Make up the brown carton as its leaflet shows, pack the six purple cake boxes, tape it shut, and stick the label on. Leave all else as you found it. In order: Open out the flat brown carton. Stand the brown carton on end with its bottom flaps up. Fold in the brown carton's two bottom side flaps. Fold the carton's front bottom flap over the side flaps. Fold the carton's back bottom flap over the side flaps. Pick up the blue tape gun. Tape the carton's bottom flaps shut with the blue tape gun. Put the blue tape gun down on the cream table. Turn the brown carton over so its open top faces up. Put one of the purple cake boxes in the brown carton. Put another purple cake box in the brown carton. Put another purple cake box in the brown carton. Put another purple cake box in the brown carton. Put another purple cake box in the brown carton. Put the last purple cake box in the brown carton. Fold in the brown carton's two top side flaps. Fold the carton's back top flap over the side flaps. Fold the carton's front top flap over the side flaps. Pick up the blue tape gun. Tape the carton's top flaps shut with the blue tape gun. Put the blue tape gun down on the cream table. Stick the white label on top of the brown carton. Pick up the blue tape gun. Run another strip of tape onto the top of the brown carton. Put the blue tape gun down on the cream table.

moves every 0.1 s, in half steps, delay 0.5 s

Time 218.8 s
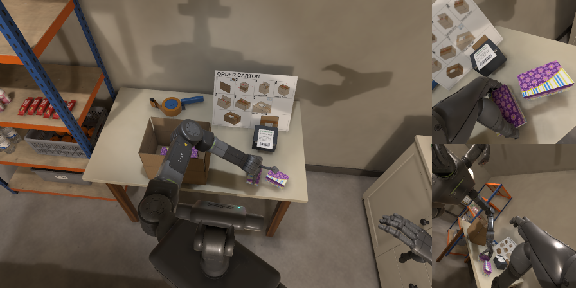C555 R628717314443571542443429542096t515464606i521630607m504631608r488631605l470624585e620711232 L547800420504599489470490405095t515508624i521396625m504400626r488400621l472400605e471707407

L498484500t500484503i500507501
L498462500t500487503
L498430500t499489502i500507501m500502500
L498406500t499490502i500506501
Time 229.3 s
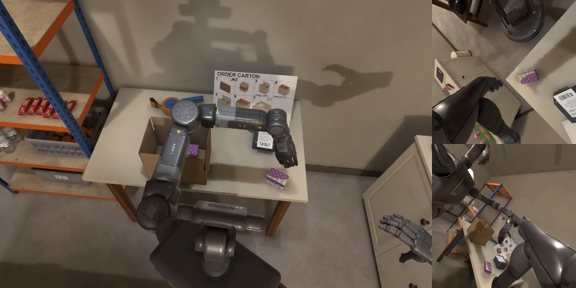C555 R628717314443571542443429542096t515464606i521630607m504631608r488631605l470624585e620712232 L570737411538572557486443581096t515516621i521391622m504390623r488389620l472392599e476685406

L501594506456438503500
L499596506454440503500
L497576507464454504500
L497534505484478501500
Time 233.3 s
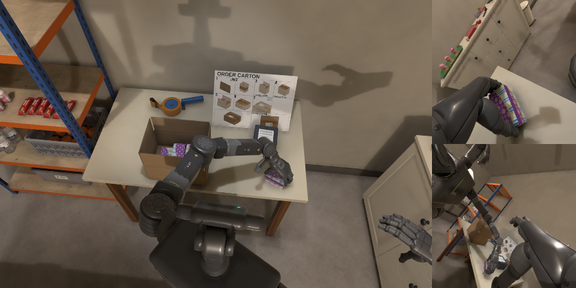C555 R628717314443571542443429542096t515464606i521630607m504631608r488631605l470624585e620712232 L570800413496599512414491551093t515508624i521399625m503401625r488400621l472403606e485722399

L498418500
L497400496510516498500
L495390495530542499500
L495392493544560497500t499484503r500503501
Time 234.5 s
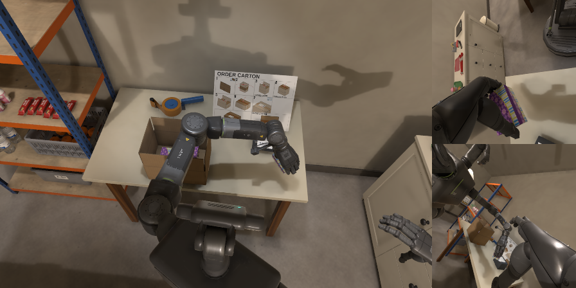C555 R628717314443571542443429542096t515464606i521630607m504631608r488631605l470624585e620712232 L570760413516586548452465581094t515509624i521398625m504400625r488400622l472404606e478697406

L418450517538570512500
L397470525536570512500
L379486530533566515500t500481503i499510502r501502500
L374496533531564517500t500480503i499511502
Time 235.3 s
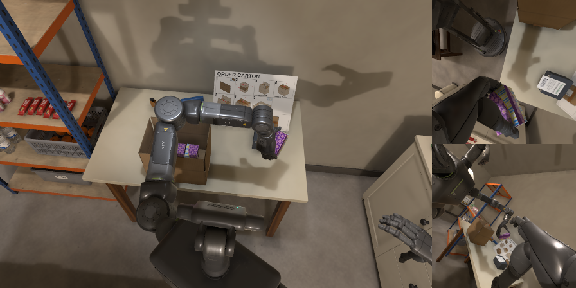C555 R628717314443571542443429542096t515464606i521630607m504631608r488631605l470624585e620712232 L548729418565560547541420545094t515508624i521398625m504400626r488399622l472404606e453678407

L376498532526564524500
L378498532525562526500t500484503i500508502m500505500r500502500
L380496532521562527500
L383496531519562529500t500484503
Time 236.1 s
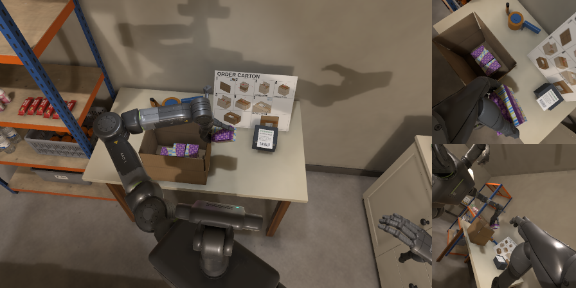C555 R627716314443571542443429542096t515464606i521630607m504631608r488631605l470624585e620712232 L501729429571570507568435465094t515508624i520399625m504400626r488399622l472404606e412685396

L387496528516560536500
L389498528514560538500
L391502528512562539500e474522464
L410518523513562541500e483524468
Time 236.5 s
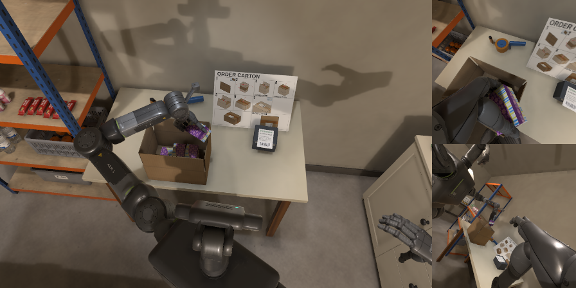C555 R627716314443571542443429542096t515464606i521630607m504631608r488631605l470624585e620712232 L472729435550586487552459425094t515508624i520399625m504400625r488399622l472404606e395693383

L437540514513562542500
L467540507509548533500
L488524502503524518500
hold
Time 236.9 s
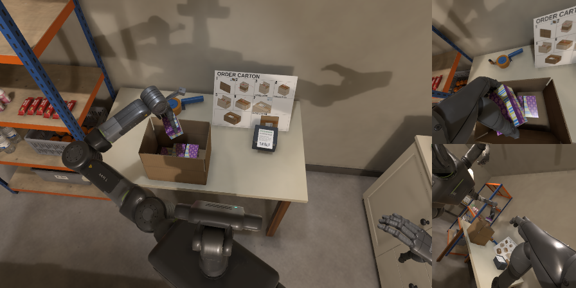C555 R627716314443571542443429542096t515464606i521630607m504631608r488631605l470624585e620712232 L447729441518597482522478405094t515508624i520399625m504400625r488399622l472404606e388697374

hold
hold
hold
hold
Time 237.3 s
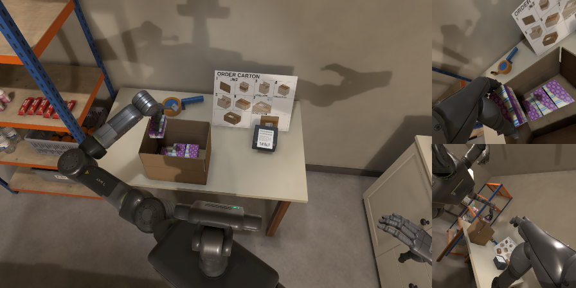C555 R627716314443571542443429542096t515464606i521630607m504631608r488631605l470624585e620712232 L437736443492599486495485401094t515508624i520399625m504400625r488399622l472404606e386700371

L504498499
hold
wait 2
L502530500
L502562500
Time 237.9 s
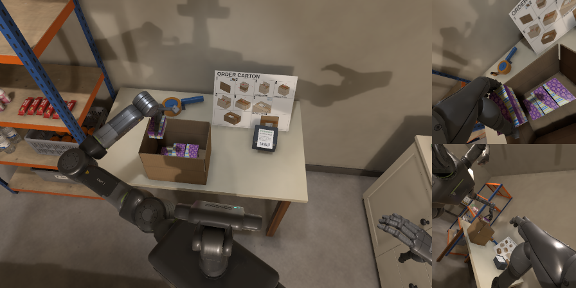C555 R627716314443571542443429542096t515464606i521630607m504631608r488631605l470624585e620712232 L437736443490599486494486401094t515508624i520399625m504400625r488399622l472404606e386700371

L500586498
L500592500
L500598500
L500600500t499483503m500506501r500502500e505500505
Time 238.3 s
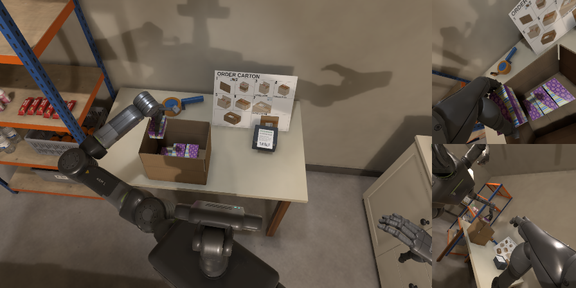C555 R627716314443571542443429542096t515464606i521630607m504631608r488631605l470624585e620712232 L438738443490599486494486401094t515508624i520399625m504400625r488399622l472404606e386700371

L500598500502500500500e508502511
L502594500
L500584500t499482503i501509502r500503501
L502570500t499481503m500507500
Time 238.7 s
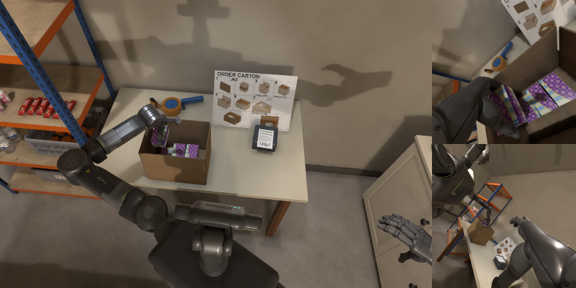C555 R627716314443571542443429542096t515464606i521630607m504631608r488631605l470624585e620712232 L438758443490598486494485401094t515508624i520399625m504400625r488399622l472404606e385700370

L500552500
L502534500
L500516500
hold
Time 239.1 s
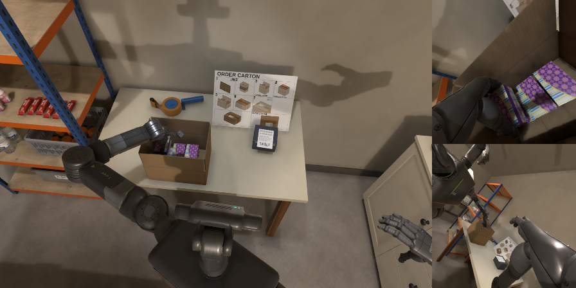C555 R627716314443571542443429542096t515464606i521630607m504631608r488631605l470624585e620712232 L438778443490599486494486401094t515508624i521399625m504400626r488399622l472404606e388699374

Lt499483503i500507502m500506501r500502500
hold
hold
Lt500481503i499510502r500503501
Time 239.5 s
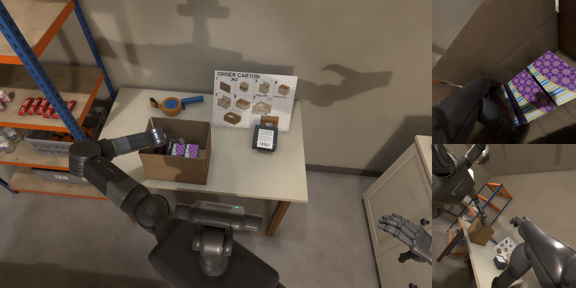C555 R627716314443571542443429542096t515464606i521630607m504631608r488631605l470624585e620712232 L438786443490599487494486401093t515508624i521399625m504400626r488399622l472404606e390698377

L500500500t500491502i500505501m500503500r500501500
Lt500499500i500499500m500500499r500499500
Lt500501500m500499500l500499500
Lt500501500i500499500m500498501r500498500l500498499
Lt500501500i500499500m500498501r500498500l500498499
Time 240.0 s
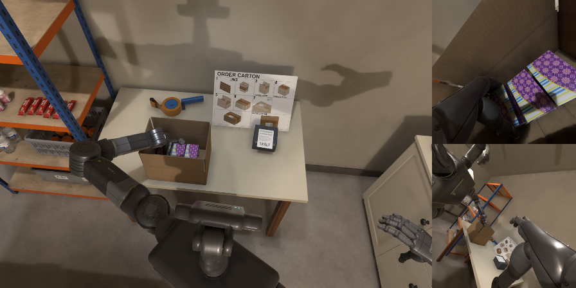C555 R627716314443571542443429542096t515464606i521630607m504631608r488631605l470624585e620712232 L438786443490599487494486401094t515508624i521399625m504400626r488399622l472404606e390698377

Lt500501499m500497500r500497500l500497498
Lt500507497i500494497m500493497r500492498l499489494
Li500494496
Lt500504498i500494496m500495498
Li500494496l500496497
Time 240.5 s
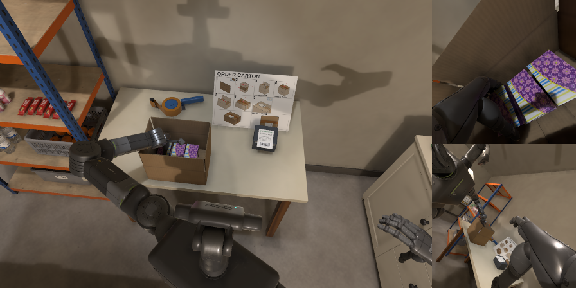C555 R627716314443571542443429542096t515464606i521630607m504631608r488631605l470624585e620712232 L438786443490599487494486401096t514511623i521395624m504398626r488397622l472403606e390698377

Li500496497
Li500497498
L500484500i500498498l499496498
L500460500
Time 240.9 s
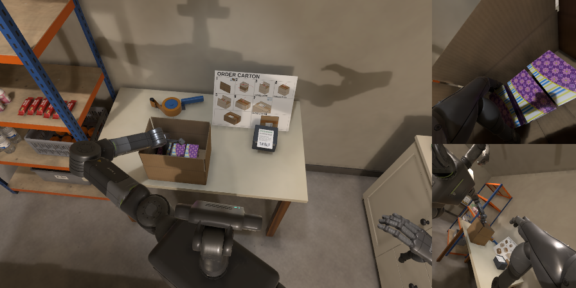C555 R627716314443571542443429542096t515464606i521630607m504631608r488631605l470624585e620712232 L438786443490599487494486401096t515517621i521392623m504391624r487389620l471393601e390698377

L500434500l499498498
L500414500l500501500
L502398500
L502382500
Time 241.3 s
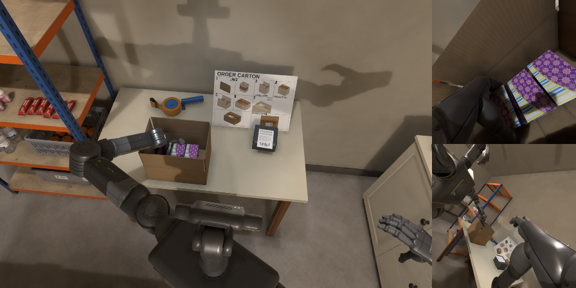C555 R627716314443571542443429542096t515464606i521630607m504631608r488631605l470624585e620712232 L438786443490599487494486401096t515516621i521392623m503390624r487389620l472393601e390698376

L500374502
L500370502
L500398500
L502450500
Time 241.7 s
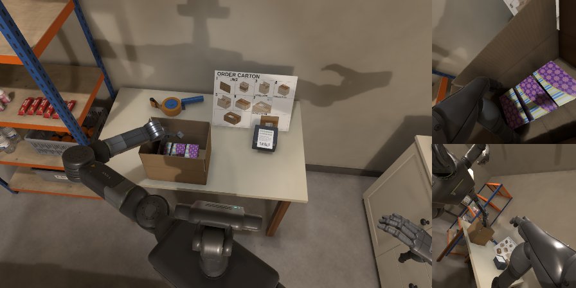C555 R627716314443571542443429542096t515464606i521630607m504631608r488631605l470624585e620712232 L438769443491599487494486401096t515517621i521393624m503390624r487389620l472392599e386699371

hold
hold
L500500502
hold
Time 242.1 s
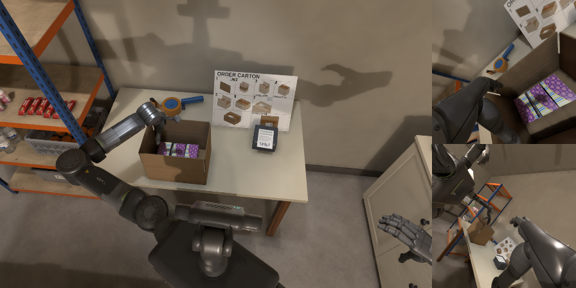C555 R627716314443571542443429542096t515464606i521630607m504631608r488631605l470624585e620712232 L438744443491599487494486401096t515517621i521393624m503390624r487389620l472392599e385699369

R501502504 L502492500498498498500t501498501i500504501m501503501r500504502l500503503
R497522533503500504500 L511456494490492487500t500492504i500509502m501509502r500509502l501507505
R496542563505500507500 L524422484480484477500t500489503i500513501m500512501r500513501l501510506
R495554580508500511500 L551428465471478470500t500489503m500511501r500511500l501509505
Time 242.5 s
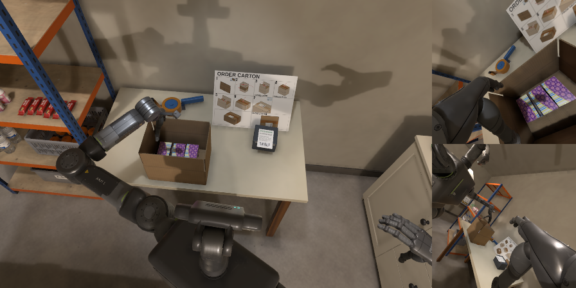C555 R627716314443571542443429542096t515464606i521630607m504631608r488631605l470624585e620712232 L438743443490599487494486401096t515517621i521393624m503390624r487389620l472392599e385699370

R495556584508500511500 L577456447467476469500t500493501i501505498m500511500r500512500l500507504
R495556582506500509500 L591480437465476471500t500492500i501506499m500512500r500513500l500508503
R493554580506500509500 L594488432465476473500t500488500i500512500m500512500r500513500l500509503
R492552578508502509500 L594494430467476473500t500489500i500513500m500512500r500512500l500509502
R493550572508502509500 L594496430467478473500t500488500i500512500m500512500r500512500l500512501
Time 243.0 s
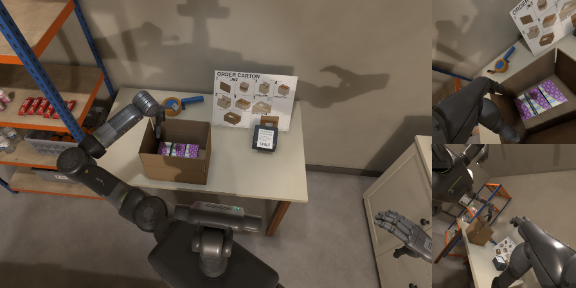C555 R626722322441568544445426540096t515464606i521630607m504631608r488631605l470624585e621719240 L442732440503597477500477403089t515508624i520407627m504400625r488400621l472400605e387697373

R495532547 L596498428467478473500t500489500i500511500m500512500r500512500l500512500
L596498428465478473500t500489500i500505500m500507500r500505500l500511500
L594498428464478477500t500490500i500505500m500505500r500505500l500504500
L595498426461478482500t500499500m500501500l500504500
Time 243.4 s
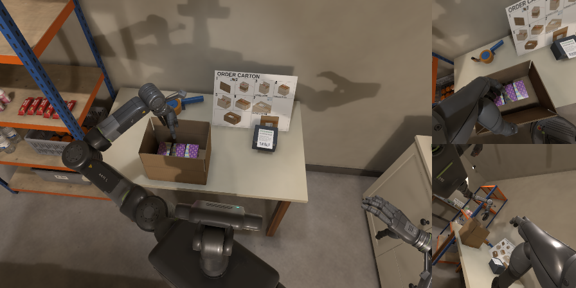C555 R625732338436562546451421537096t515464606i521630607m504631608r488631605l470624585e620726252 L459728428525588459508456410069t515498624i521414625m504413625r488414621l472409608e390696377

L596498428459480486500t501491498i500508499m500505499r500502500e531484531
Re500494500 L596500428457480487500t500497500i500501500m500502500e536480535
L596500430458480489500t500493499i500502499
L594502428458480489500t501486497i500505498m500504499
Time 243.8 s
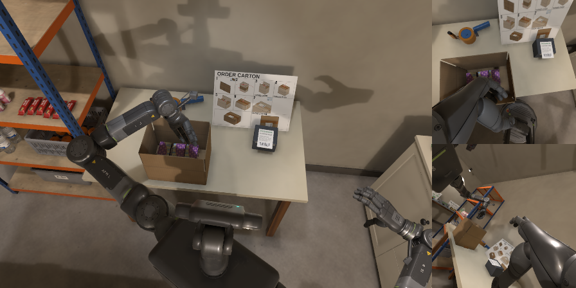C555 R624739348434557549454418534096t515464606i521630607m504631608r488631605l470624585e619730263 L482726411550567445511432427039t515482624i521428625m504428625r488428621l472425609e394694381

L593500426460482488500t500499500i500499500m500501500
L592498428460482488500t500504501i500496501m500499500e550494536
L588498431460482488500t499508502e556492535
L581500436464482490500e554494532
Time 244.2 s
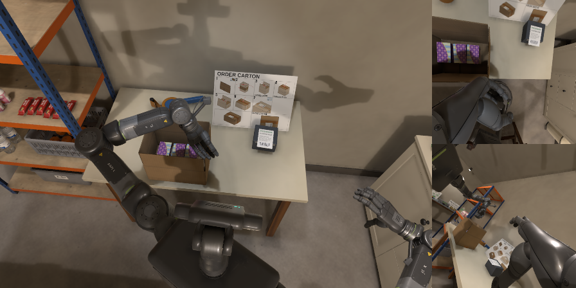C555 R624739348434557549454418534096t515464606i521630607m504631608r488631605l470624585e619730262 L503725396565544438512413452029t515476624i521433625m504431625r488430621l472428609e401691389

L552500457477488494500e534498521
hold
hold
hold
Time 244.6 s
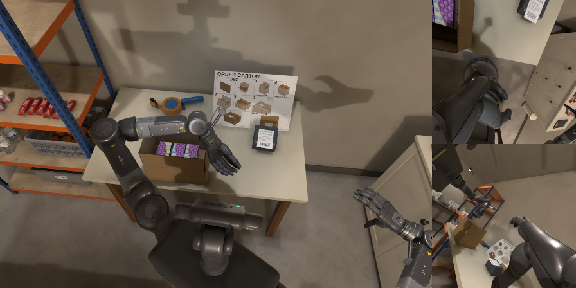C555 R624739348434557549454418535096t515464606i521630607m504631608r488631605l470624585e619730262 L523724381575520437510402481026t515473624i521432625m504432625r488430621l472428609e412689397

hold
hold
hold
L497498496
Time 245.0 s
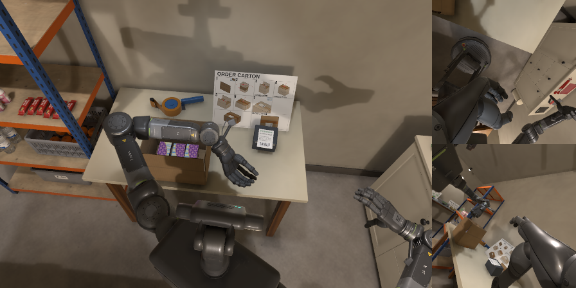C555 R625739348434557549454418535096t515464606i521630607m504631608r488631605l470624585e619730262 L532724374580509440507400495029t515475624i521431625m504431625r488430621l472428609e417689399

hold
L498498498
hold
hold
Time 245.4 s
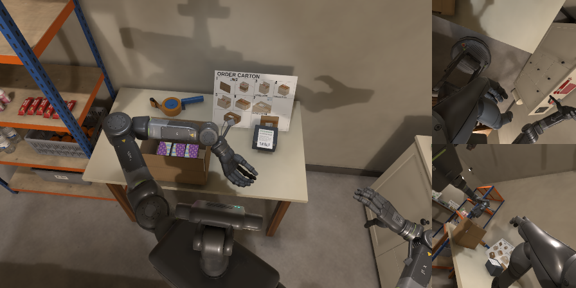C555 R624739348434557549454418534096t515464606i521630607m504631608r488631605l470624585e619730262 L532724375580509441507400495029t515475624i521431625m504431625r488430621l472428609e416689399

B500505504
B500513510
B500522517
L489500506 B500531524
B499540530
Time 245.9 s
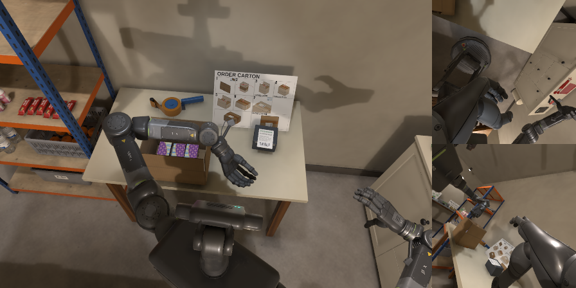C555 R624739348434557549454418534096t515464606i521630607m504631608r488631605l470624585e619730262 L532724374580509441507400495029t515475624i521431625m504431625r488430621l472428609e416689399

B499547536
B498553541
B498557544
B498561547
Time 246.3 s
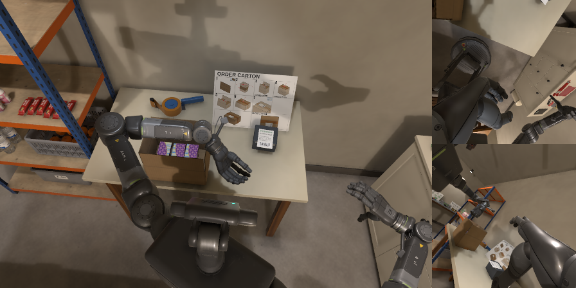C555 R615739359432557546453418532096t515464606i521630607m504631608r488631605l470624585e613730273 L522724381583509444508400495029t515475624i521431625m504431625r488430621l472428609e404689400

B498563549
B497565551
B497566551
B498564549
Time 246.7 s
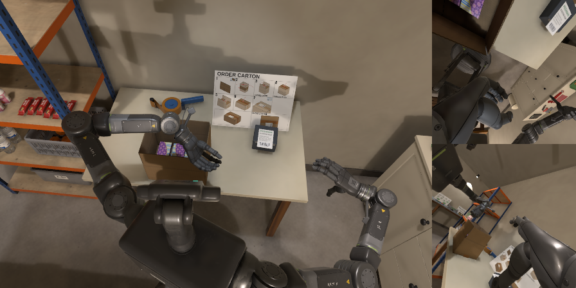C555 R592739381428557539450418527096t515464606i521630607m504631608r488631605l470624585e602730292 L496724394588509453508400496029t515475624i521431625m504431625r488430621l472428609e382689401

B498562548
B498556544
B498553541
B499546536
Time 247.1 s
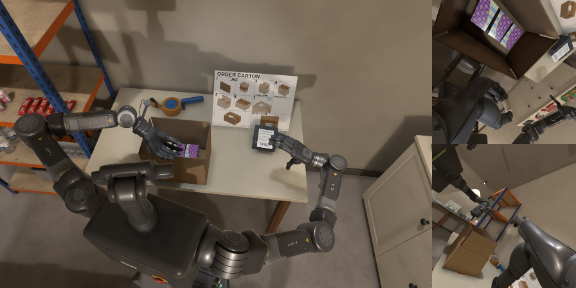C555 R554739409423557527446418520096t515464606i521630607m504631608r488631605l470624585e578730322 L458724407594509467508400497029t515475624i521431625m504431625r488430621l472428609e345689398

B499539530
B500531524
B500522517
B500513510
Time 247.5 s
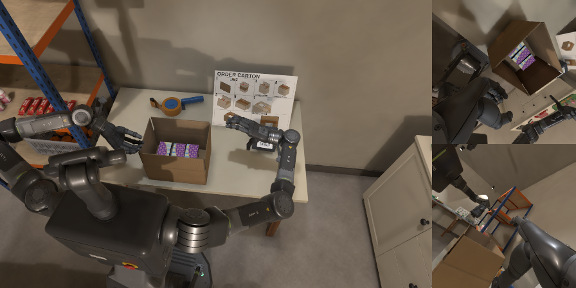C555 R515739430420558516444418512096t515464606i521630607m504631608r488631605l470624585e550730347 L420724415598508480508400498029t515475624i521431625m504431625r488430621l472428609e309689389

hold
hold
hold
hold
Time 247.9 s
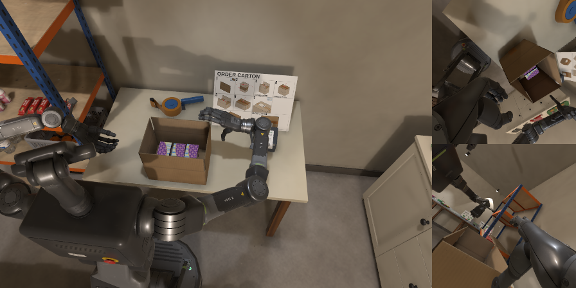C555 R490739440419558510443418507096t515464606i521630607m504631608r488631605l470624585e531730362 L396724416599508488508400499029t515475624i521431625m504431625r488430621l472428609e287689381

hold
hold
R496498499
hold
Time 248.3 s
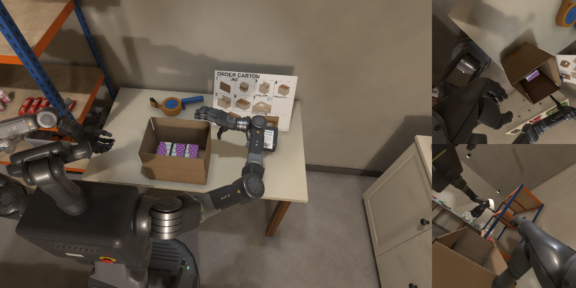C555 R488739441419557509443418506096t515464606i521630607m504631608r488631605l470624585e527730364 L395724416599509489509400499029t515475624i521431625m504431625r488430621l472428609e283689379

hold
hold
L513530522
L527562547
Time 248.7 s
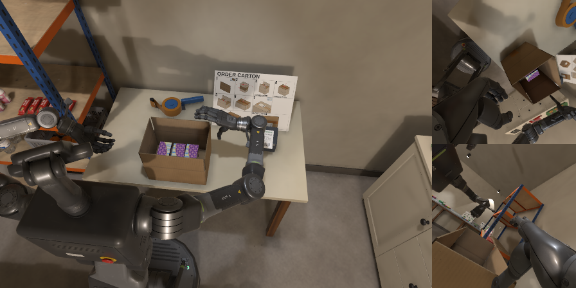C555 R487739441419557509443418506096t515464606i521630607m504631608r488631605l470624585e527730364 L394724416599509489509400499029t515475624i521431625m504431625r488430621l472428609e283689379

L534578561
L534578563
L532578560
L530572555502500501500
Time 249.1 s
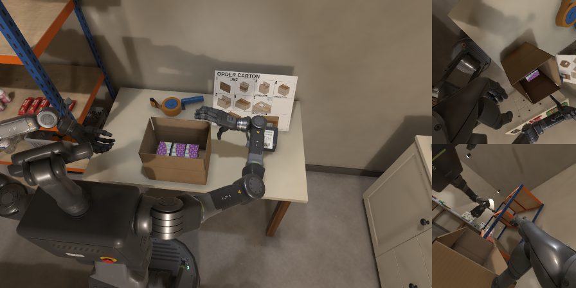C555 R488739441419557509443418506096t515464606i521630607m504631608r488631605l470624585e527730364 L395725417599509490509400499029t515475624i521431625m504431625r488430621l472428609e282689379

L519544533e533514532
Le516500515
hold
hold
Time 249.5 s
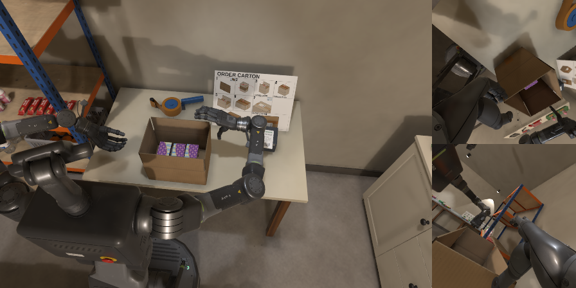C555 R488739441419557509443418506096t515464606i521630607m504631608r488631605l470624585e527730364 L402741429599508489508400499030t515475624i521431625m504431625r488430621l472428609e290694390

L499496497500500500500
hold
E492500
L498498499 E469500
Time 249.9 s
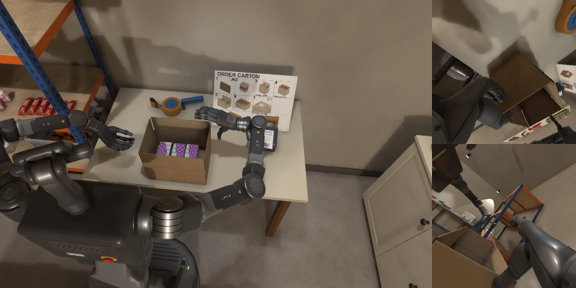C555 R488740441419557509443418506096t515464606i521630607m504631608r488631605l470624585e527731364 L405749435599509489509400499030t515475624i521431625m504431625r488430621l472428609e297698397

E436500
E403500
E381500
E375500
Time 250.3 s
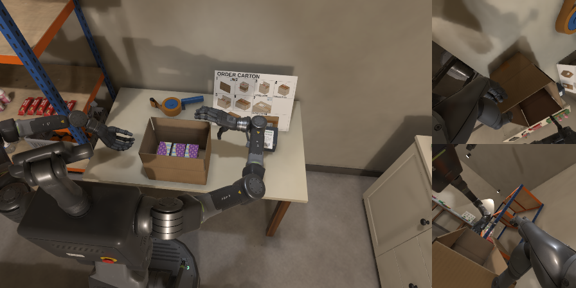C555 R488739441419557509443418506096t515464606i521630607m504631608r488631605l470624585e527731364 L405749435599509489509400499030t515475624i521431625m504431625r488430621l472428609e297698397

E386500
E414500
hold
hold
